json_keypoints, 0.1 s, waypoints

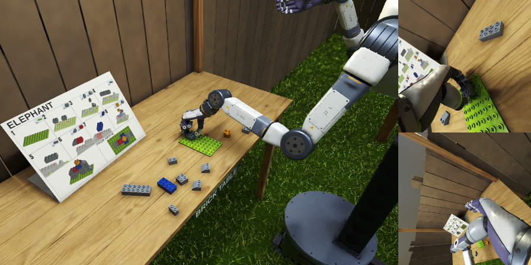R 497 -84 482, 16 98 7, 90 -12 -41, 96, tips 15 -12 123, 21 106 124, 4 106 125, -13 107 122, -28 104 102. L 578 429 26, -3 28 -96, -99 -15 -2, 26, tips 15 -25 124, 23 -65 124, 6 -66 125, -10 -43 56, -22 -41 51. Base. Camera -49 1059 735, 53 -58 -62, -73 -68 0
{"right": {"points": [476.9, -202.5, 474.0, 444.2, -77.3, 506.0, 549.1, -91.6, 458.6], "thumb": [14.9, -12.0, 123.1], "index": [21.1, 105.6, 124.2], "middle": [3.9, 106.3, 125.3], "ring": [-12.6, 106.7, 121.6], "little": [-28.2, 104.4, 102.2]}, "left": {"points": [581.5, 396.1, 141.0, 555.5, 425.8, 25.4, 601.0, 432.8, 26.1], "thumb": [14.7, -24.7, 124.4], "index": [23.4, -65.4, 124.4], "middle": [6.2, -66.1, 124.7], "ring": [-10.0, -43.0, 56.0], "little": [-21.7, -41.5, 50.8]}, "base": [0.0, 0.0, 0.000]}

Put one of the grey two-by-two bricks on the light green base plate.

{"right": {"points": [478.6, -201.2, 473.9, 446.0, -76.0, 505.8, 550.8, -90.3, 458.3]}, "left": {"points": [582.8, 394.5, 143.5, 550.6, 424.7, 28.4, 606.2, 433.3, 28.8], "thumb": [14.7, -18.1, 124.6], "index": [23.4, -71.8, 124.8], "middle": [6.1, -72.4, 124.8], "ring": [-10.3, -42.4, 56.2], "little": [-21.3, -41.5, 50.8]}, "base": [-0.2, 0.0, 0.000]}
